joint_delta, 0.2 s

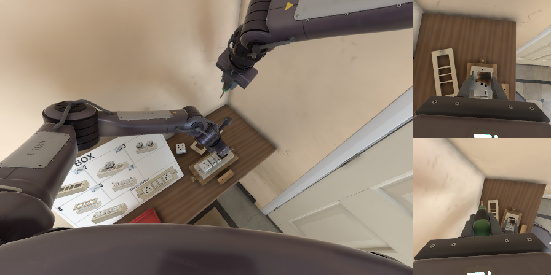R joints 126 13 -133 91 -41 10 -155, 621 -36 368, 43 14 -89, -47 -80 -36, 29. L joints 68 20 -102 82 -40 -21 -88, 521 -38 103, 29 -34 -90, -75 -66 0, 41. Torso joints 927. Base. Head 4 57. Camera 129 5 774, 54 4 -84, 7 -100 0

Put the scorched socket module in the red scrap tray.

R502501501501499500501471 L502501500502497501503490 B500500500
